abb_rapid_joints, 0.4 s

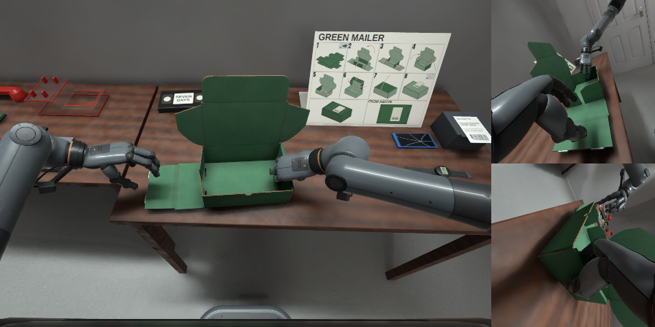R joints 35 65 -65 117 69 -27 -50, 507 -111 37, 43 8 -90, -8 100 5, 5, tips 16 33 123, 24 55 123, 6 54 125, -14 43 55. L joints -2 44 6 107 102 -80 -53, 454 262 113, -6 -44 -90, -40 83 -38, 52, tips 17 -12 124, 27 -81 125, 6 -81 125, -13 -41 66. Torso joints 674. Base. Head 0 54. Camera 122 1 638, 58 0 -81, 0 -100 0
T_ROB_R: MoveAbsJ [34.5,65.4,-65.0,116.9,69.0,-27.1,-50.1], vmax, fine, tool0;
T_ROB_R: g_MoveTo 5.2;
T_ROB_R: Set_thumb [16.4,33.1,123.5];
T_ROB_R: Set_index [24.3,55.2,123.2];
T_ROB_R: Set_middle [5.6,54.4,124.6];
T_ROB_R: Set_ring [-13.6,43.2,55.2];
T_ROB_L: MoveAbsJ [-2.5,44.2,6.1,107.2,102.2,-80.2,-52.5], vmax, fine, tool0;
T_ROB_L: g_MoveTo 52.0;
T_ROB_L: Set_thumb [17.2,-12.5,123.9];
T_ROB_L: Set_index [26.6,-81.0,124.9];
T_ROB_L: Set_middle [5.6,-81.0,124.7];
T_ROB_L: Set_ring [-13.1,-40.6,66.4];
Set_torso [673.7];
Set_base [0.0,0.0,0.0];
Set_head [0.0,54.4];

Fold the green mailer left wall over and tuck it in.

T_ROB_R: MoveAbsJ [35.8,66.4,-66.6,114.9,80.0,-23.3,-58.2], vmax, fine, tool0;
T_ROB_R: g_MoveTo 0.0;
T_ROB_R: Set_thumb [17.6,46.2,119.6];
T_ROB_R: Set_index [24.4,53.6,122.7];
T_ROB_R: Set_middle [5.6,47.5,121.6];
T_ROB_R: Set_ring [-13.4,42.8,57.1];
T_ROB_L: MoveAbsJ [-2.1,41.4,8.0,98.3,106.6,-86.5,-75.7], vmax, fine, tool0;
T_ROB_L: g_MoveTo 52.2;
T_ROB_L: Set_thumb [17.2,-12.2,123.8];
T_ROB_L: Set_index [26.9,-81.1,124.9];
T_ROB_L: Set_middle [5.6,-81.1,124.7];
T_ROB_L: Set_ring [-13.2,-40.6,66.0];
Set_base [-0.1,0.0,0.0];
Set_head [-0.1,54.4];
